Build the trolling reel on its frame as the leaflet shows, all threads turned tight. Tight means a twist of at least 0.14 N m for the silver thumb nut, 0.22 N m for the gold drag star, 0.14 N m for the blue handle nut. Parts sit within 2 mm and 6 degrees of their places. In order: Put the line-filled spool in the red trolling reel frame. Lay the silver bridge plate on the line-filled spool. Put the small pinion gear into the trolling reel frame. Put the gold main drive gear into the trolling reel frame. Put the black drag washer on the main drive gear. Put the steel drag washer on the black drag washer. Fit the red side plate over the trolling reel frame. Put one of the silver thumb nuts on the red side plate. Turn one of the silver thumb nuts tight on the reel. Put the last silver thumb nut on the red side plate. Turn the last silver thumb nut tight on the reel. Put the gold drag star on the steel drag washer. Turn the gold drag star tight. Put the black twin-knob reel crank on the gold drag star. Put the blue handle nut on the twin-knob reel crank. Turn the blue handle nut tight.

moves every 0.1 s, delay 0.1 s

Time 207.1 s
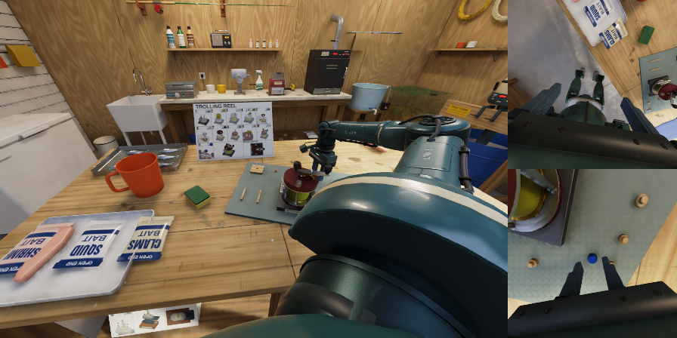C535 R569616398500600499469501595036e591541329 L438502280501600500568500574110e436474210 E453535

R500514500
R500516499500499500500
R500513500
R500507500
hold
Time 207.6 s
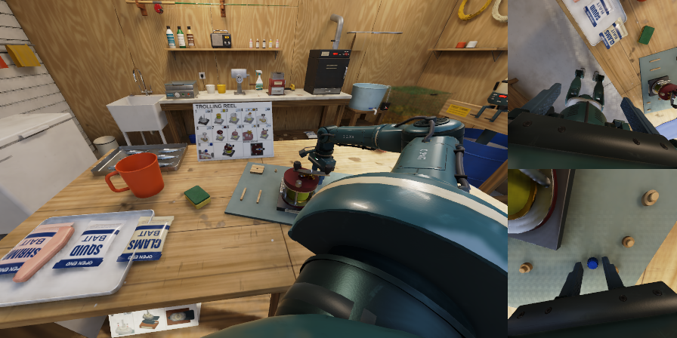C535 R569621398500600500469500595036e590542330 L438502280501600499568500574110e436474210 E453535

hold
R500500500500500500464
hold
hold
hold
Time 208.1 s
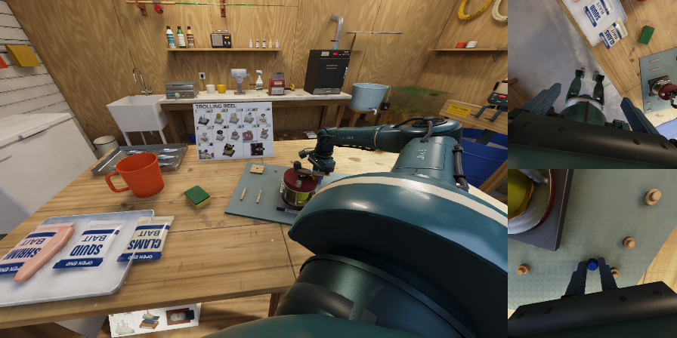C535 R569622398500600500469500595018e590542330 L438502280500600499568500574110e436474210 E453535

hold
hold
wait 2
R500490500
R500478500500499500500
R499464498500496500500e508496492
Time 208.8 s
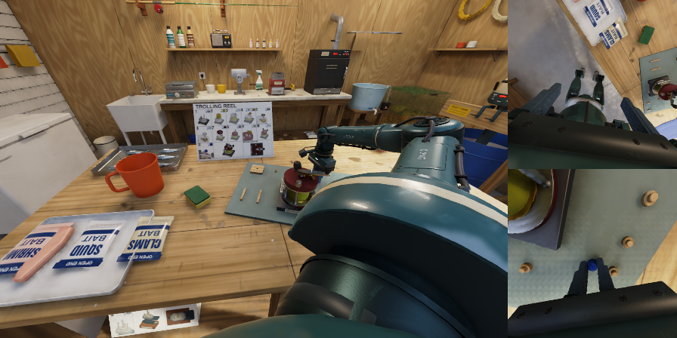C535 R569618398500600500468500595018e591541329 L438502280500600499568500574110e436474210 E453535

R497455495500493500500
R492451489500489500500
R487453481500486500500
R481458473500485500500
R478463467499485500500
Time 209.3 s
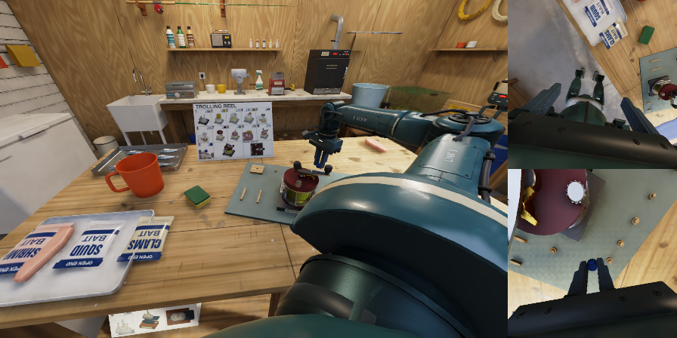C535 R564594390500600501449499586018e597537322 L438502280500600499568500574110e436474210 E453535

R476466464499485500500
R475469463499485501500
R475475463499486501500e507498489
R477483465499488500500e505500492
R484498477499492500500e503500495
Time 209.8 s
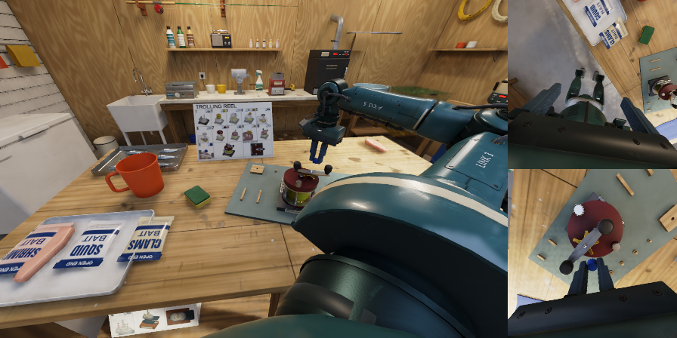C535 R551579371501600501429500570018e601534315 L438502280501600499568500574110e436474210 E453535

R492511490499496501500e502500497
R497512497
hold
hold
hold
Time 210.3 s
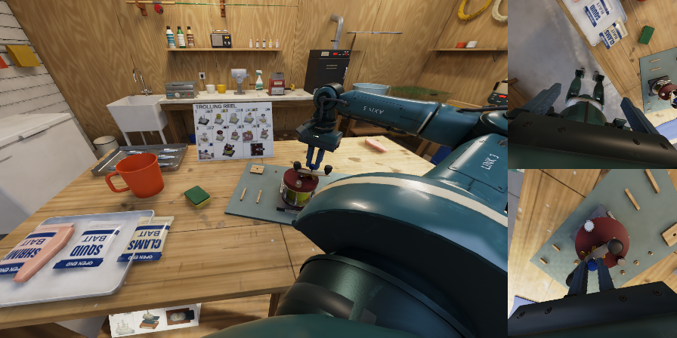C535 R549582368500600500427500568018e602534314 L438502280500600499568500574110e436474210 E453535

R500501500
R501503500
R501505500
R500505500
R500505500
R500505500
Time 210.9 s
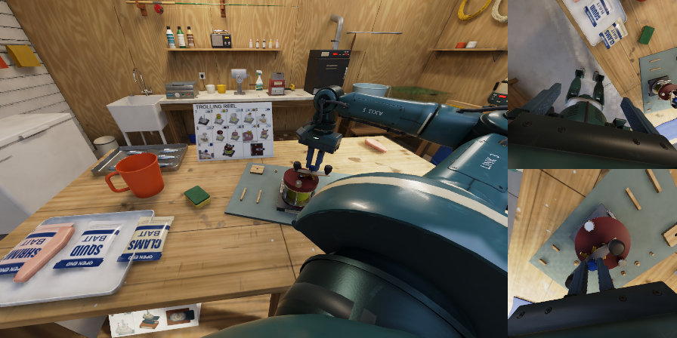C535 R550584368500600500427500568018e602534314 L438502280500600500568500574110e436474210 E453535

R500505500
R500505500
hold
R500500500
hold
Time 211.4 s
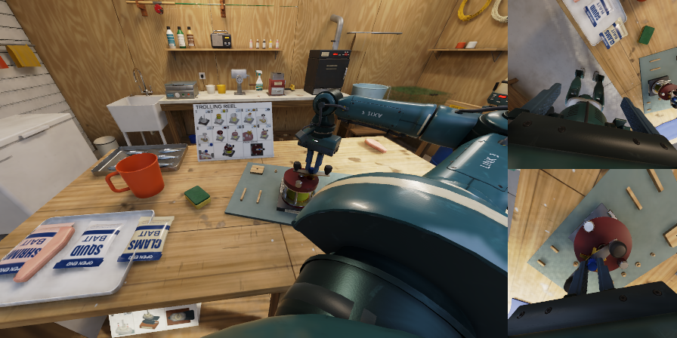C535 R550586369500600500427500568018e602534314 L438502280501600500568500574110e436474210 E453535

hold
hold
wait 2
R501500500500522499500
R501500500500545499500
R501500500499555499500
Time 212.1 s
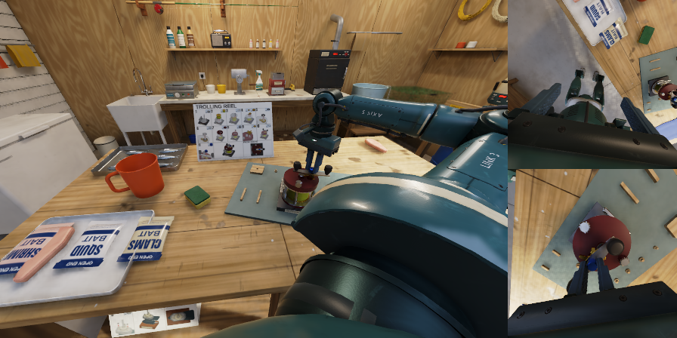C535 R550586368500600500451500587018e602533314 L438502280501600500568500574110e436474210 E453535

R501500500499556500500e500499500
R500500500500556499500
R500500500500555499500
R501500500500555499500
R501500500500556499500e500498499
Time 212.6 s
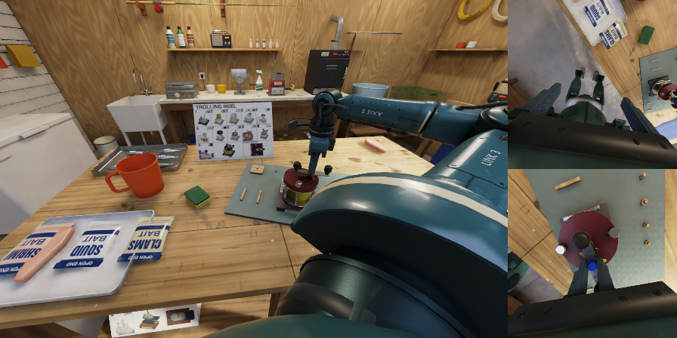C535 R550586368500600500549500587018e601531314 L438502280500600499568500574110e436474210 E453535

R501500500500556499500
R501500500500555499500
R501500500500555499500
R501500500500556499500e500498500
R500500500500556499500
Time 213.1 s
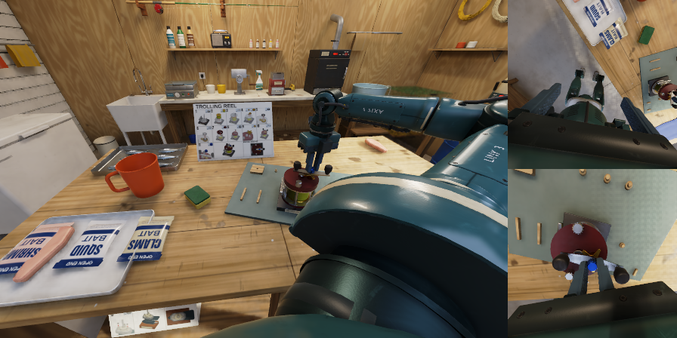C535 R550585368500600500599500515018e601529314 L438502280501600499568500574110e437474210 E453535

R500500500500555499500
R501500499500555499500
R501500499500556499500e499498500
R500500499499556499500
R500500500499555499500
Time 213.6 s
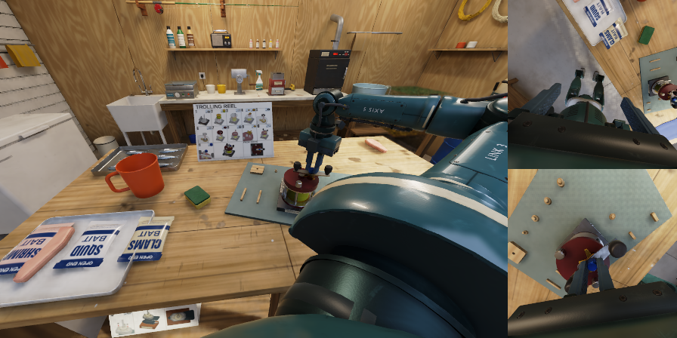C535 R550586368500600500556500417018e601528313 L438502280501600500568500574110e436474210 E453535

R500500500500555499500
R500500500500556499500e499497500
R500500500499556499500
R500500500499552500500
R500500500500533500500
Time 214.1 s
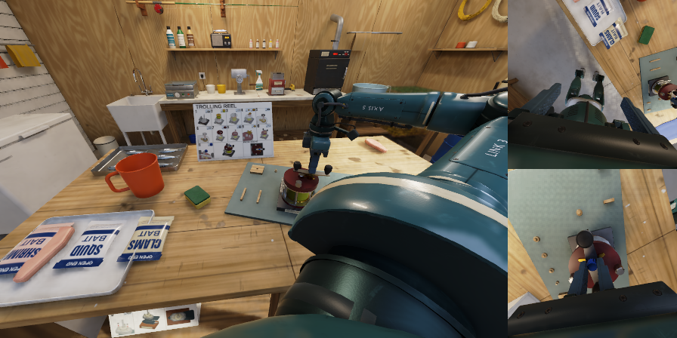C535 R550586368500600500469500405018e600526313 L438502280500600500568500574110e436474210 E453535

hold
hold
R500500500500500500500
R500500500500500500510
hold
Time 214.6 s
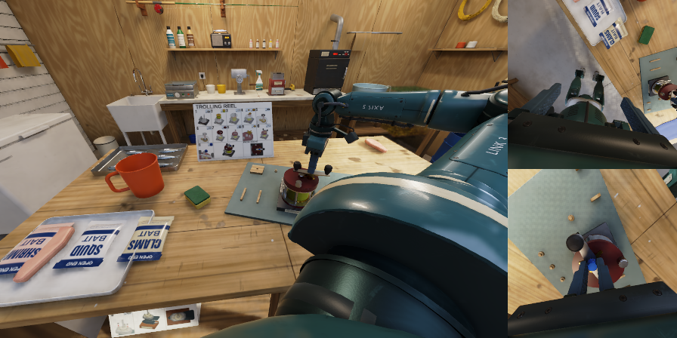C535 R550586368500600500451500413023e600525313 L438502280500600499568500574110e436474210 E453535

hold
hold
R500500500500497500500
R500500500500478500500
R500500500500457500500e502506500
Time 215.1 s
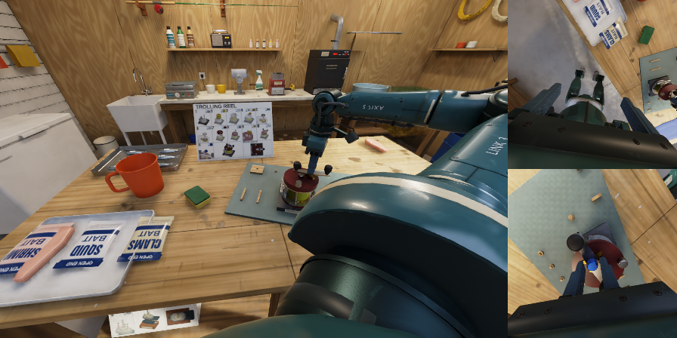C535 R550586368500600500462500407028e600525313 L438502280501600499568500574110e436474210 E453535

R500500500500447501500
R500500500500445501500
R500500500500445500500
R500500500500445500500e502505500
R500500500500445501500
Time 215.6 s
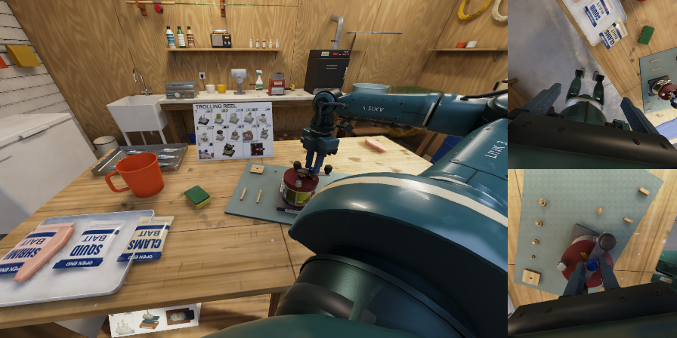C535 R550586368500600500557500418028e601527313 L438502280501600499568500574110e437474210 E453535

R500500500500445501500
R500500500500446500500e501506501
R500500500500446500500
R500500500500445501500
R500500500500445501500
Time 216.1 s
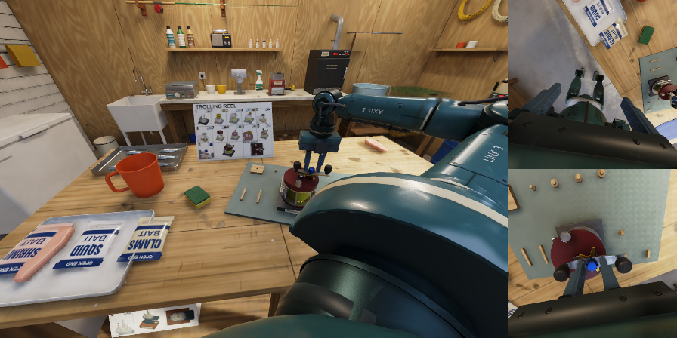C535 R550586368500600500600500504028e601530314 L438502280501600500568500574110e436474210 E453535

R500500500500445501500
R500500500500445500500e501506501
R500500500500445500500
R500500500500445501500
R500500500500445501500
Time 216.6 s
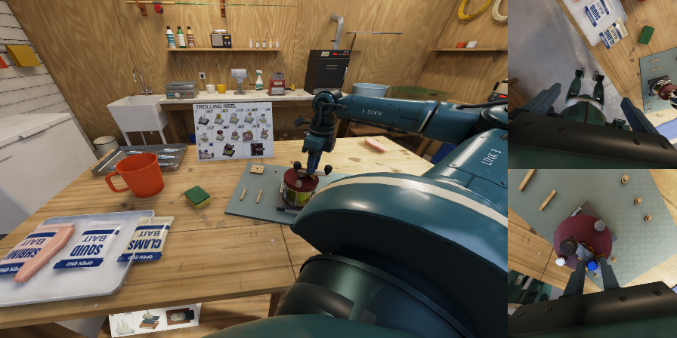C535 R550586368500600500550500587028e601531314 L438502280500600499568500574110e436474210 E453535

R500500500500445501500
R500500500500445500500e501506501
R500500500500446500500
R500500500500446501500
R500501500500445501500
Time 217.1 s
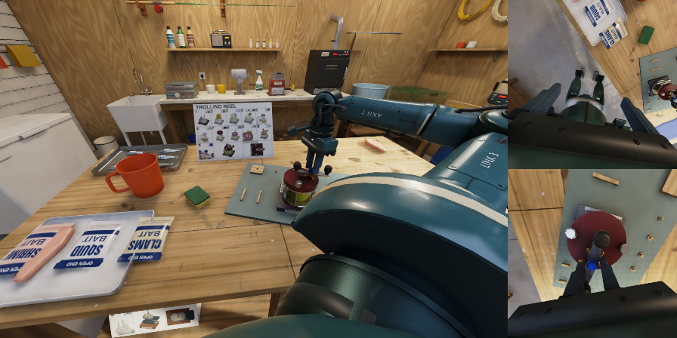C535 R550586368500600500454500589028e602533314 L438503280501600499568500574110e436474210 E453535

R500500500500445500500
R500500500500445500500
R500500500500445501500e500505501
R500500500500449501500
R500500500500468500500
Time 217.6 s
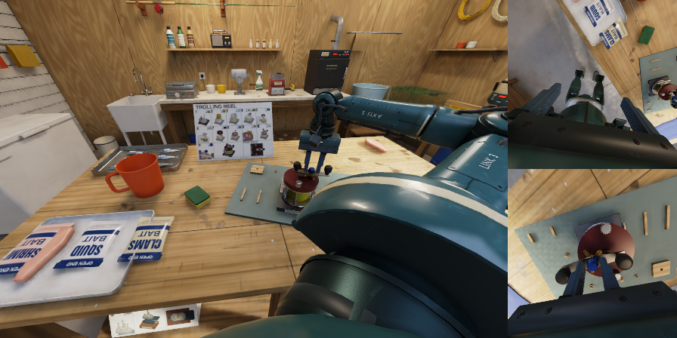C535 R550586368500600500402500518028e602534314 L438502280501600500568500574110e436474210 E453535

R500500500500488500500
R500500500500498500500
R500500500500500500472
hold
hold
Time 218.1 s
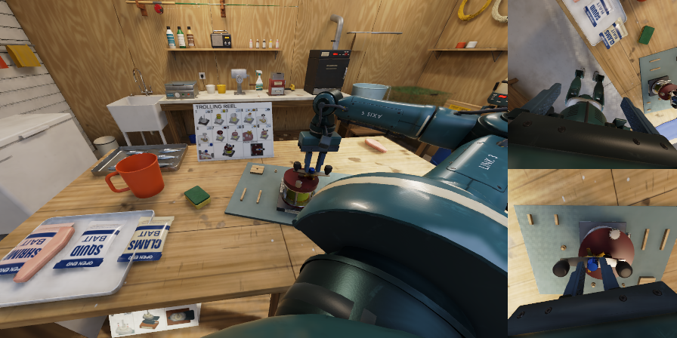C535 R550586368500600500400500499020e602535314 L438502280501600500568500574110e436474210 E453535

hold
hold
hold
R500500500500522499500
R500500500500545499500
R500500500500555499500e500499500
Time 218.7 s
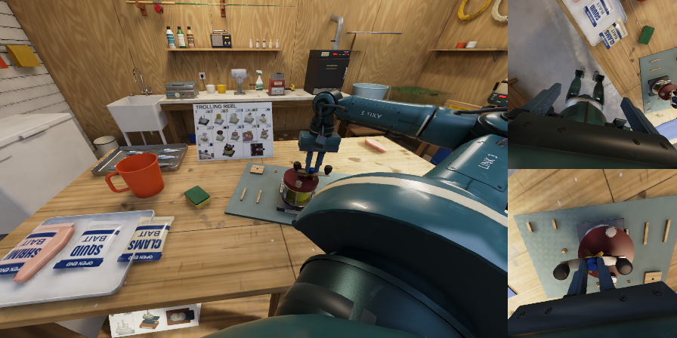C535 R549586368500600500405500530019e602534314 L438502280500600499568500574110e436474210 E453535

R501500500500555499500
R501500500500555499500
R501500500500556499500
R501500500500556499500e500500500
R501500500500555499500
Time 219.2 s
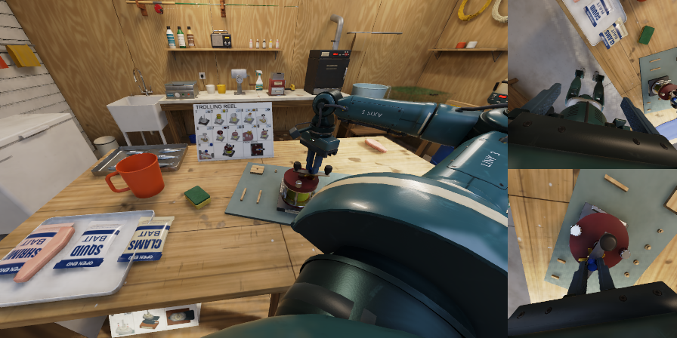C535 R550586368500600500466500594019e602533314 L438503280501600499568500574110e436474210 E453535

R501500500500555500500
R501500500500555500500
R501500500500556499500
R501500500499556499500e499499501
R501500500499555499500
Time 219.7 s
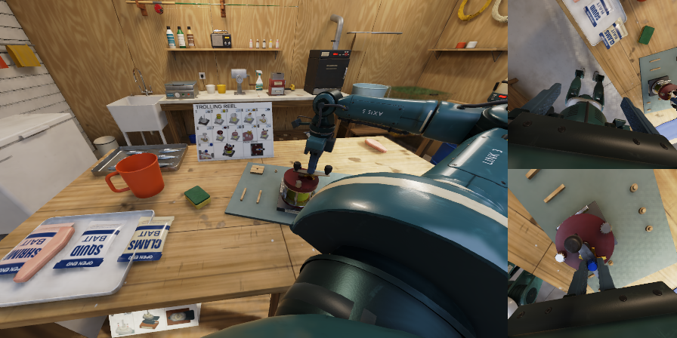C535 R550586368500600500562500579019e602531314 L438502280501600500568500574110e436474210 E453535

R501500499500555499500
R501500499500555499500
R501500499500555499500e500499500
R501500499500556499500
R500500499500556499500
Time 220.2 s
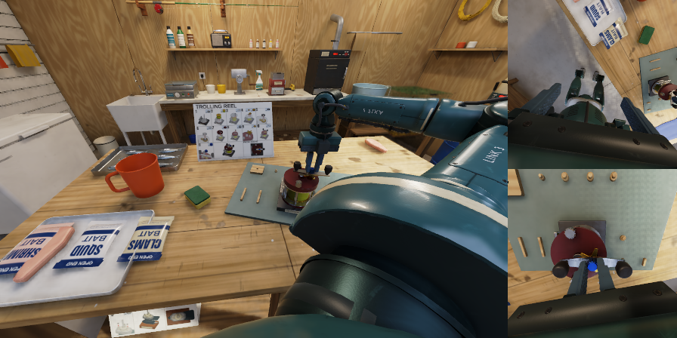C535 R550586368500600500598500479019e601530313 L438502280501600499568500574110e436474210 E453535

R500500499499555499500
R500500499499555499500
R500500499499555499500e499499501
R500500499500555499500
R500500500500555499500
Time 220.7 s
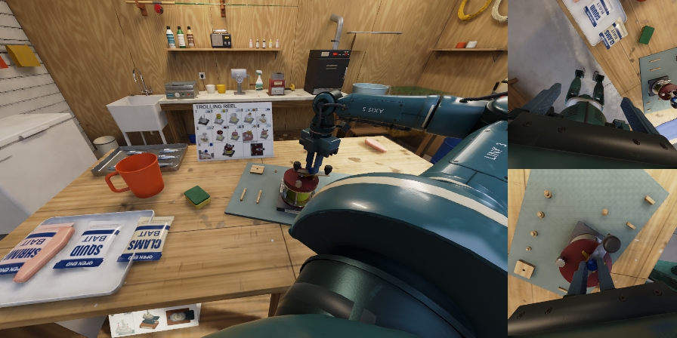C535 R550586368500600500544500410019e601528313 L438502280501600500568500574110e436474210 E453535

R500500500500556500500
R500500500500556500500e499497500
R500500500500552500500
R500500500500533500500
hold
